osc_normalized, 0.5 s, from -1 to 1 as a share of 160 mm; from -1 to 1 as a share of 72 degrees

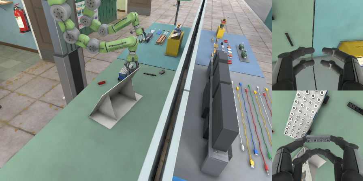R 545 -2 131, 1 1 -100, 85 52 1, 56, tips 19 -34 146, 18 38 146, -18 5 139, -18 -5 139. L 523 345 259, 38 24 -89, -10 97 22, 17, tips 19 18 130, 18 -15 130, -18 -15 130, -18 15 130. Base. Camera 999 -1184 880, -26 75 -61, 93 36 5

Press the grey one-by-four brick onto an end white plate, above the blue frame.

[-0.441, -0.163, 0.009, 0.001, 0.000, -0.369, 0.34, 0.000, 0.000, 0.000, 0.000, 0.000, 0.000, 0.000, 0.000, 0.000, 0.000, 0.000, 0.000, -0.162, -0.537, -0.368, 0.082, 0.228, -0.515, 0.74, 0.000, -0.009, 0.002, 0.000, -0.008, 0.002, 0.000, 0.000, 0.000, 0.000, 0.008, 0.003, 0.000, 0.000, 0.000]
